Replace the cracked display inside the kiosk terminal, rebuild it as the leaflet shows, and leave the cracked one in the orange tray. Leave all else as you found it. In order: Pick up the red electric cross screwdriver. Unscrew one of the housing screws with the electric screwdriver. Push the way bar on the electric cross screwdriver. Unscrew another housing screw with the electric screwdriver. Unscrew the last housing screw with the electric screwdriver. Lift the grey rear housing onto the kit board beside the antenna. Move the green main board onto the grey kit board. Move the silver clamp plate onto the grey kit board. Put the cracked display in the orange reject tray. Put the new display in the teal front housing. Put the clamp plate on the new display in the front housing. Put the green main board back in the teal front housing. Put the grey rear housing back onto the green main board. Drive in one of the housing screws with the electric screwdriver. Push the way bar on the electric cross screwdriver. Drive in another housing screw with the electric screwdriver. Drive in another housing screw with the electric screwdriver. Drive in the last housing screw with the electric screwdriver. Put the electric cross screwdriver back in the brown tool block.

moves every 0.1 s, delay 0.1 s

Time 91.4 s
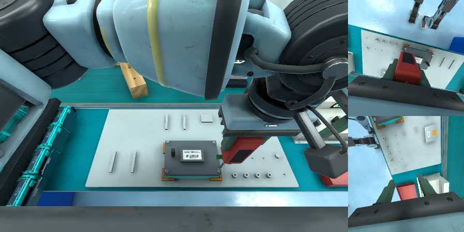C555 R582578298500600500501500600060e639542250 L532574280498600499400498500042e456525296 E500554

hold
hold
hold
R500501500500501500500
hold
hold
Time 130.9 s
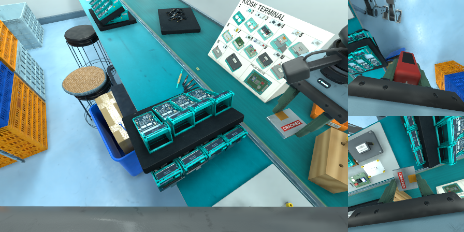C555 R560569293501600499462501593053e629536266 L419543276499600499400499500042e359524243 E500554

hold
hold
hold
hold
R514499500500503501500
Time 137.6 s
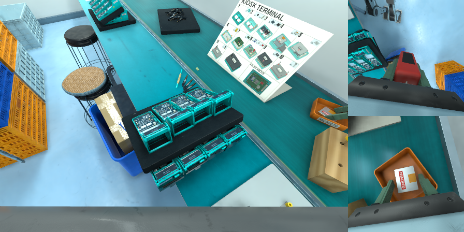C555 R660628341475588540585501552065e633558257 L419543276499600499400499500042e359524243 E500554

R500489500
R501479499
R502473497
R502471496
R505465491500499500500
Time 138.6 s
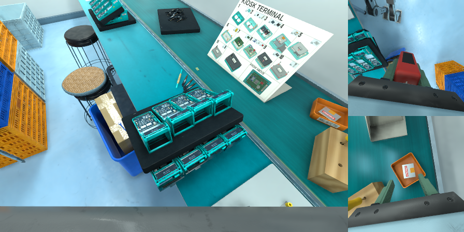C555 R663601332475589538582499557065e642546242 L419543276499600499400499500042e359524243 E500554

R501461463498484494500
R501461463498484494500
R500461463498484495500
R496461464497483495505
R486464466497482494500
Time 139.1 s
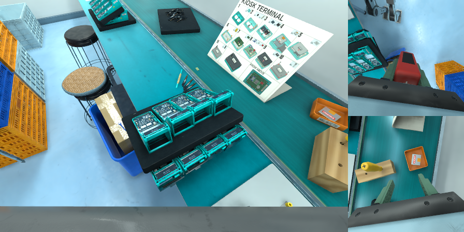C555 R664576311475593528561493579065e645539227 L419543276499600499400499500042e359524243 E500554

R475470469497481493500
R462482478498482493500
R452492487498484495500
R448500494497486496500
R447504497498487496500
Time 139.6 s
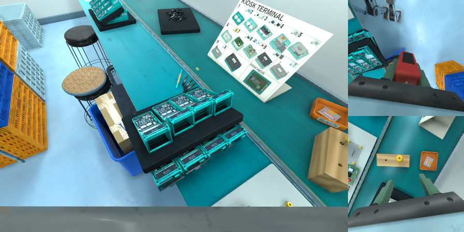C555 R648563297480597516532491594070e646537217 L419543276499600499400499500042e359524243 E500554

R446505498498488496500
R446504498498488496500
R446505499498488497500
R446505499498488497500
R447505499498488496500
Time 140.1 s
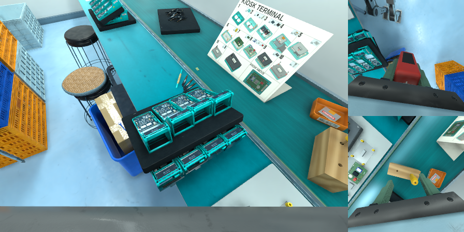C555 R622564296485598510511492599070e646537220 L419543276499600499400499500042e359524243 E500554

R447504498499488496500e496499529 Le501500500
R447504498499488497500e495497532
R448503499498488497500e493498538
R448505499498488496500e489499543
R449504499499488496500e484498546
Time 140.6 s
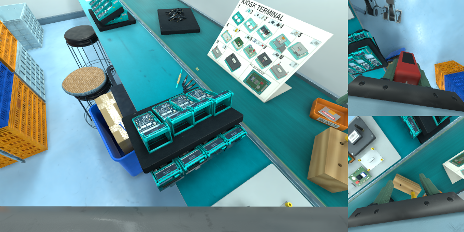C555 R590567294492600503485496599070e643537238 L419543276499600499400499500042e359524244 E500554

R450504498499488496500e481497546
R453503498498489497500e477494545
R460503499498491497500
R469503499499493498500
R483501499
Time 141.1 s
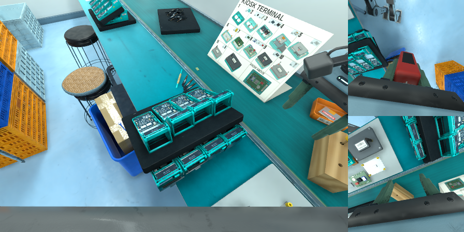C555 R566569293499600500466500594070e632535262 L419543276499600499400499500042e359524243 E500554

R495500499500499500500
hold
R500500500
hold
B498500495
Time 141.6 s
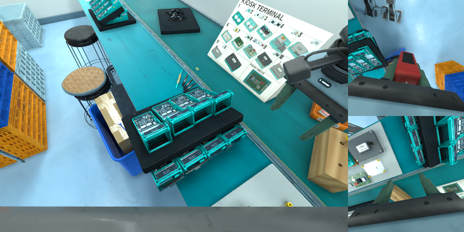C555 R560569293500600499462501592070e629535266 L419543276499600499400499500042e359524243 E500554

B496499487
B493498477
B490498468
B487497459
B485497451
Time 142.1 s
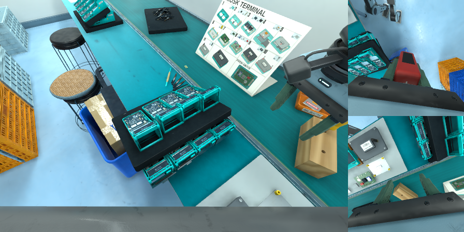C555 R560569293500600499462501592070e628535269 L419543276499600499400499500042e358524242 E500554

B483496444
B481496437
B479496432
B477496428
B476496424
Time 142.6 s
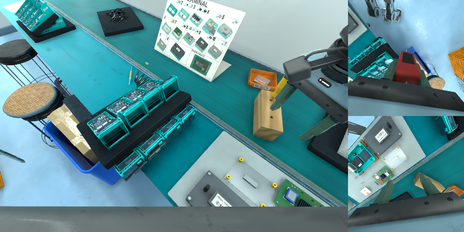C555 R560569293500600499462501592070e627535271 L419543276499600499400499500042e358524241 E500554

B476496421
B476496420
B475495420
B475495421
B476496423
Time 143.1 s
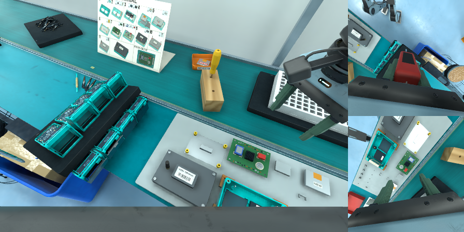C555 R560569293500600499462501592070e627535271 L419543276499600499400499500042e357524240 E500554

B478496427
B479496431
B480496436
B482497442
B485497449
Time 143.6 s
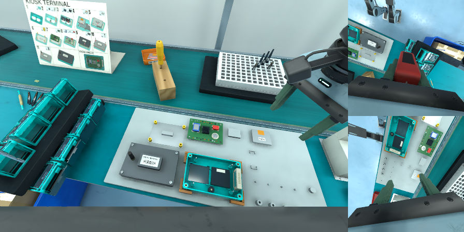C555 R560569293500600499462501592070e629535266 L419543276499600499400499500042e359524243 E500554

B487497457
B489497466
B492498475
B495499484
B498500493
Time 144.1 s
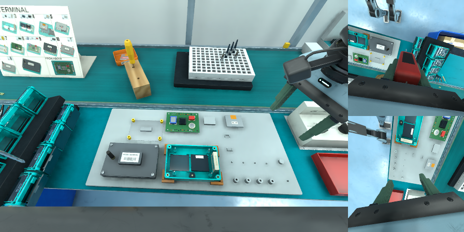C555 R560569293500600499462501592070e628535268 L419543276499600499400499500042e359524243 E500554

hold
hold
hold
hold
hold
hold
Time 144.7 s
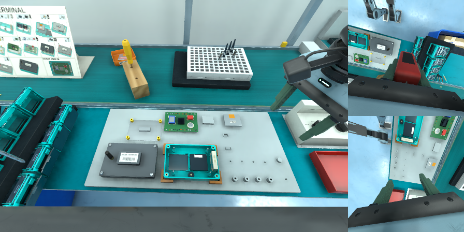C555 R560569293500600499462501592070e629535266 L419543276499600499400499500042e359524243 E500554

R499510510500503500500
R499521521500506500500
R498530529500509500500
R498534534500510500500
R498537536500511500500
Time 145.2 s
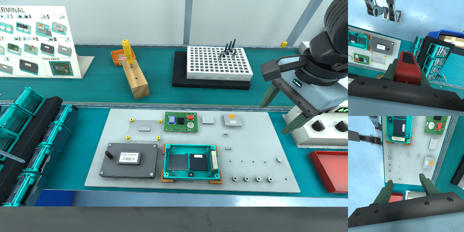C555 R559579303500600499472501596070e627539269 L419543276499600499400499500042e359524243 E500554

R498538537501512501500
R497538537501511501500
R498537537500511500500e485513514
R498537537501511500500e484512514
R498536534501511500500
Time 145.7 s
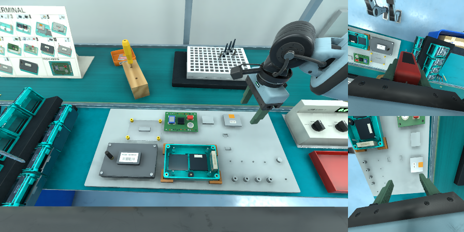C555 R558598321500600498490502599070e620548276 L419543276499600499400499500042e359524243 E500554

R498531525501508500500
R499525515501505500500
R500515507
R500505502
hold
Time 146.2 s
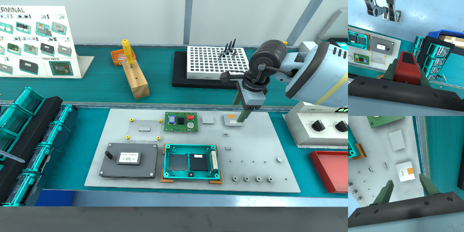C555 R557613332500600499503501600070e614554280 L419543276499600499400499500042e359524243 E500554

hold
hold
hold
R499514500500501500500
R498527501500502500500
R499529500
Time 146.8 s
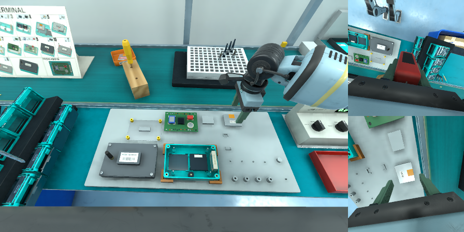C555 R557617332500600499504501600070e614555280 L419543276499600499400499500042e359524243 E500554

R500522500
R500513500
R500504500
hold
R500500499500500501477
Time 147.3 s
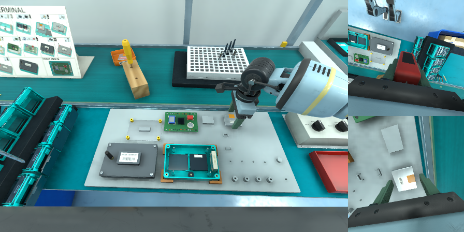C555 R557625333500600500504500600070e613559280 L419543276499600499400499500042e359524243 E500554

hold
R500500500
hold
hold
hold
R500492500500500500490
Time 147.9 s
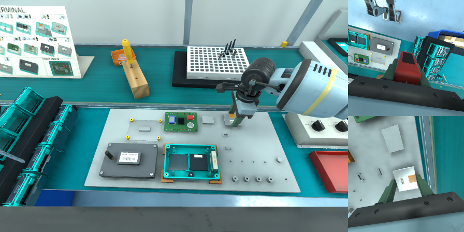C555 R556625332499600499504501600053e613559280 L419543276499600499400499500042e359524243 E500554

R500483500
R501477500
R499476498
R489479491
R477484482
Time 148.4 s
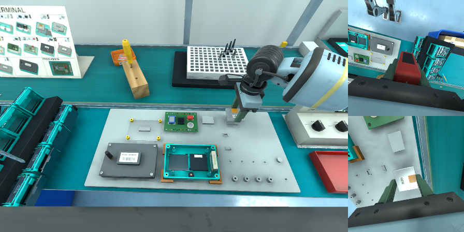C555 R556615332499600500505500600053e614556280 L419543276499600499400499500042e359524243 E500554

R467491475e491496508
R462497471
R461500469
R461500468500499500500
R460501469
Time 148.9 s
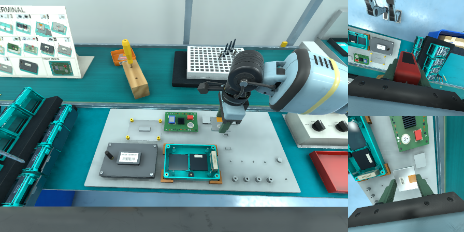C555 R537612317499600500504500600053e609555284 L419543276499600499400499500042e359524243 E500554

R460501469
R460500468
R461500469499499500500
R461500470
R463501471
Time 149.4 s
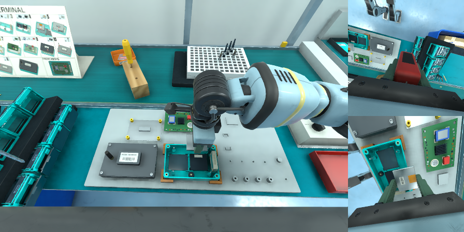C555 R515612300500600499503501600053e594559291 L419543276499600499400499500042e359524243 E500554

R470508476
R479516483
R489521492
R497521498
R500514500
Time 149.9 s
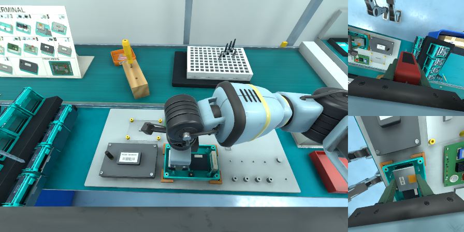C555 R503618290500600499503501600053e581564294 L419543276499600499400499500042e359524243 E500554

hold
hold
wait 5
R501501499
R501503499
R500504500
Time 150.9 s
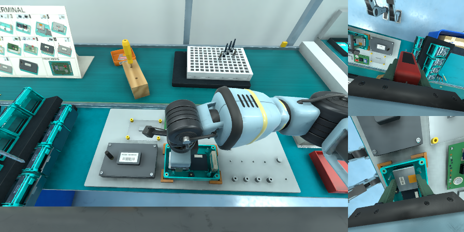C555 R503621290499600499503501600053e581566293 L419543276499600499400499500042e359524243 E500554

R500505500
R500505500
R500504500
R500504500
R501505500
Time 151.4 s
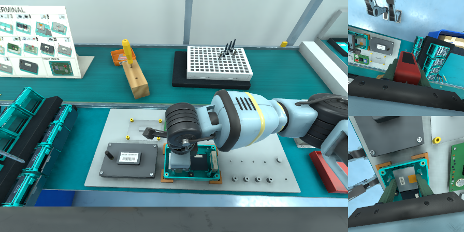C555 R503624290499600499502501600053e581567293 L419543276499600499400499500042e359524243 E500554

R501503500500500500500
hold
hold
R501501500500500499515
R501501500500500499512
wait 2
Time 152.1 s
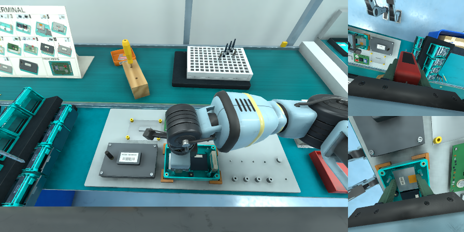C555 R503624290499600499502501600053e581568293 L419543276499600499400499500042e359524243 E500554

hold
hold
R500497500
R500490500
R499480501e499487504
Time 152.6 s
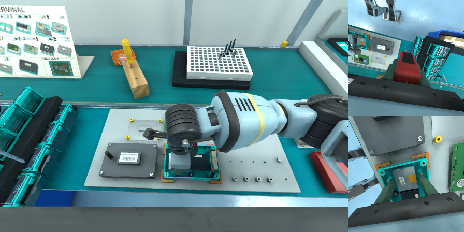C555 R503624290500600499502501600065e581568293 L419543276499600499400499500042e359524243 E500554

R498469502e498481506
R491468508500500500525
R479477520
R470488529
R467495533
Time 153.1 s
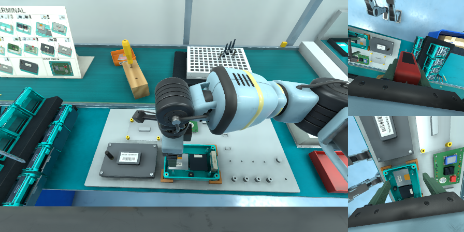C555 R497611297500600499503501600090e576560296 L419543276499600499400499500042e359524243 E500554

R466499534
R466500534500500501500
R466500534
R467500534
R473504528
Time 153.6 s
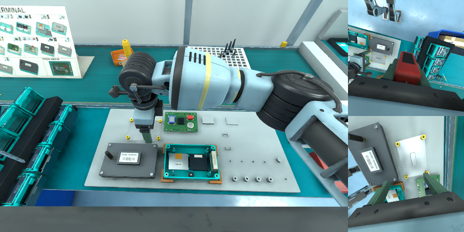C555 R478610315500600499503501600090e556557298 L419543276499600499400499500042e359524243 E500554

R481509519
R490510510
R497506504
hold
R500500501500500500500
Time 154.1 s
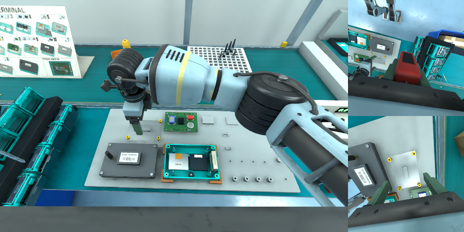C555 R471613322500600499503501600090e544556296 L419543276499600499400499500042e359524243 E500554

hold
R500500500
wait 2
R500509500500500500460
R499517500500500500460
R499520500500500500460
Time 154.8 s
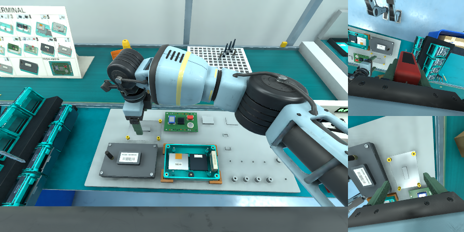C555 R471614323500600499503501600086e544557296 L419543276499600499400499500042e359524243 E500554

R500520500500500500460
R500520500500500500471
R500518500
R500511499
hold
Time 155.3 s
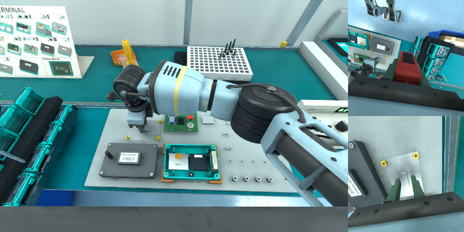C555 R471624323500600499502501600028e542562294 L419543276499600499400499500042e359524243 E500554

R500500500
R500500501500500500481
hold
hold
hold
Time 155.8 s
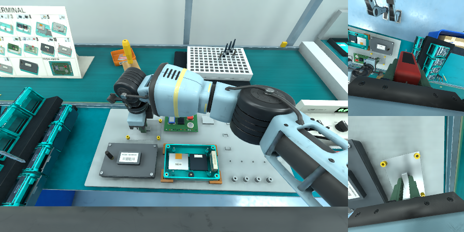C555 R471626323500600499502501600016e542563294 L419543276499600499400499500042e359524243 E500554

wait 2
R500489499
R500479499
R500474500
R502476499
R509479494
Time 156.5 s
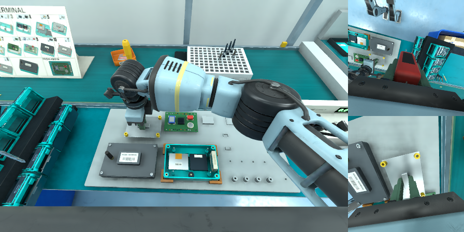C555 R471620322500600499502501600015e543559295 L419543276499600499400499500042e359524243 E500554

R516484487500500500500
R524491482
R529497478
R532500475
R532500475
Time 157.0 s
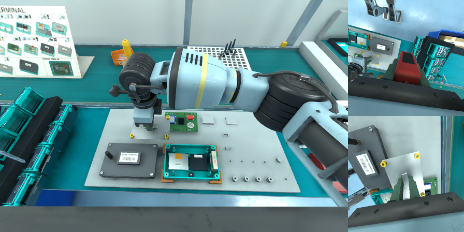C555 R481612315499600500502500600015e556557298 L419543276499600499400499500042e359524243 E500554

R532500475500500500500
R531501475
R531501475
R532501475
R532501475
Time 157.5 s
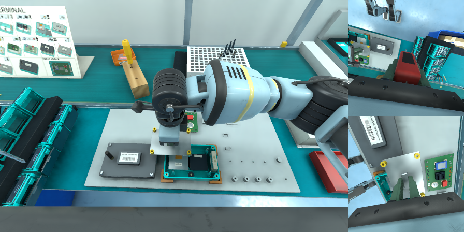C555 R498612301499600500502500600015e576559297 L419543276499600499400499500042e359524243 E500554

R530502477
R523508482500500499500
R515513488
R507510494
hold
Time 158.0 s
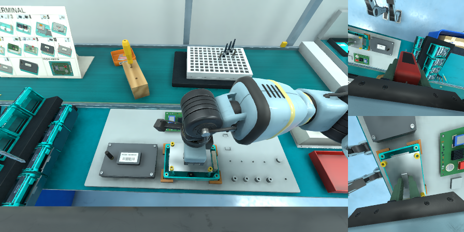C555 R512615290500600500502500600015e589562292 L419543276499600499400499500042e359524243 E500554

hold
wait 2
R501500500
hold
R500500500
hold
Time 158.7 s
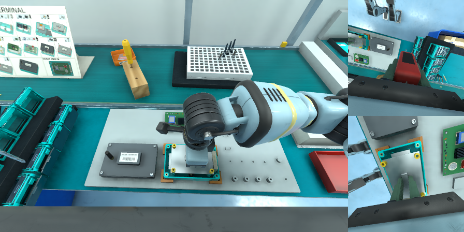C555 R512616290500600500502500600015e590562292 L419543276499600499400499500042e359524243 E500554

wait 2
R500501500
R500502500
R500503500
R500504500
R500505500
R500506500
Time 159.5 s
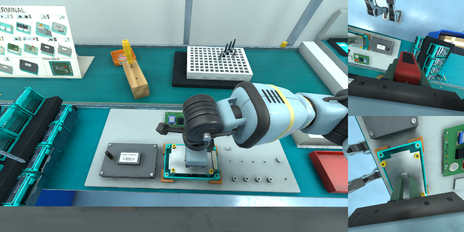C555 R512617290500600500502500600015e590563292 L419543276499600499400499500042e359524243 E500554

R500506500
R500505500
R500504500
R500505500
R500505500
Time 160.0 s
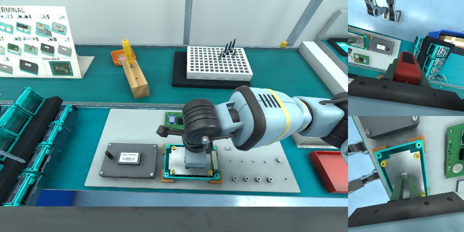C555 R512620290500600500502500600015e590565291 L419543276499600499400499500042e359524243 E500554

R500505500
R500505500
R500505500
R500504500
R500500500
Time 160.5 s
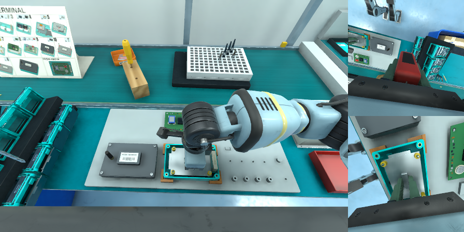C555 R512623290500600499502501600015e590566291 L419543276499600499400499500042e359524243 E500554

hold
hold
hold
hold
hold
hold
R500502500
R500503500
R500500500
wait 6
R500501500
R500503500
hold
R500500500
hold
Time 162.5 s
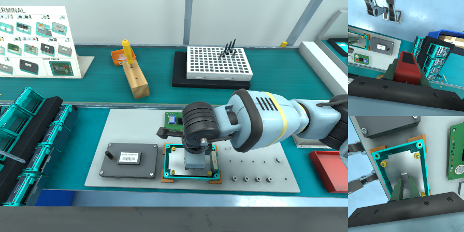C555 R512623290500600500502500600015e590566291 L419543276499600499400499500042e359524243 E500554

hold
hold
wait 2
R500496500
R500493500
hold
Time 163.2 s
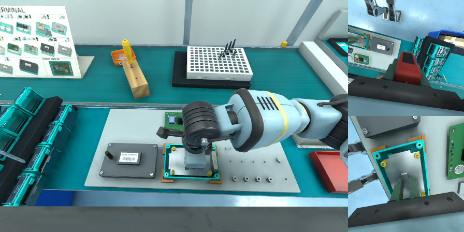C555 R512622290500600500502500600015e590566291 L419543276499600499400499500042e359524243 E500554

R500498500
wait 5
R501500500
R501501500
R500503500
R500505500
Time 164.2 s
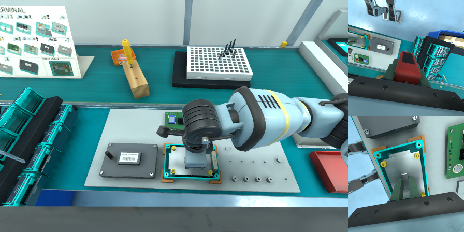C555 R512621290500600500502500600015e590565291 L419543276499600499400499500042e359524243 E500554

R500505500
R500505500
R500504500
R500500500
hold
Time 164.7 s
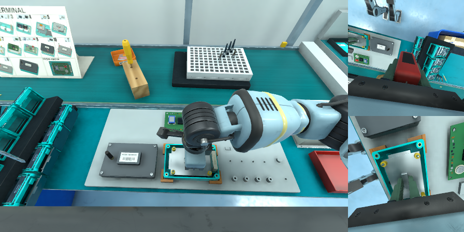C555 R512623290500600500502500600015e590566291 L419543276499600499400499500042e359524244 E500554

hold
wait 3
R500500500500500500514
R500500500500500500512
hold
hold
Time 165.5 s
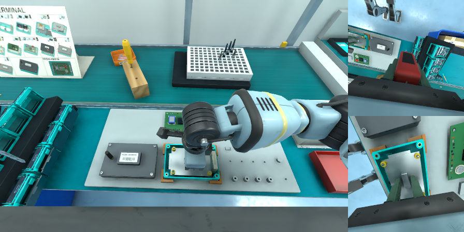C555 R512623290500600500502500600027e590566291 L419543276499600499400499500042e359524243 E500554

R500499500
R501494500
R500487501500500500519
R499477505
R498468512
R496475528
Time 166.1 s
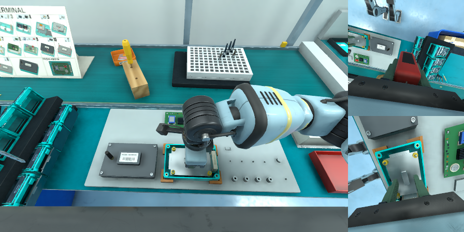C555 R512619290500600499502501600042e590563292 L419543276499600499400499500042e359524243 E500554

R493488543499500500500
R491497550
R491499551
R491500550
R492501548
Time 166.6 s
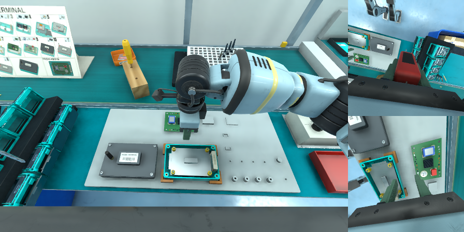C555 R508610313500600498502502600046e583558295 L419543276499600499400499500042e359524243 E500554

R494505538
R496510525
R498509512
hold
hold
